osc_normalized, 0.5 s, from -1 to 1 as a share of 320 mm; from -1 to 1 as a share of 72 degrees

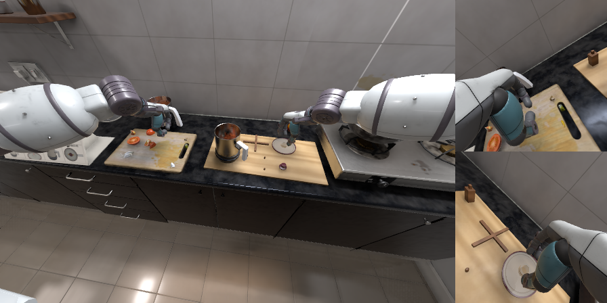R 784 -165 74, -1 0 -100, 94 35 0, 46, tips 21 25 153, 34 91 154, 9 91 155. L 680 370 120, 0 1 -100, -99 -10 0, 1, tips 24 -42 134, 27 -73 136, 8 -54 93. Base. Head 10 47. Camera 214 12 547, 67 12 -73, 17 -99 0

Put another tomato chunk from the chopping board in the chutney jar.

[0.000, 0.000, 0.000, 0.000, 0.000, 0.000, 0.22, 0.000, 0.000, 0.000, 0.000, 0.000, 0.000, 0.000, 0.000, 0.000, 0.007, 0.321, -0.069, 0.000, 0.000, 0.000, 0.50, 0.000, 0.048, 0.005, -0.007, -0.047, 0.003, 0.000, 0.000, 0.000, 0.000, 0.000, 0.000, 0.000, 0.000]
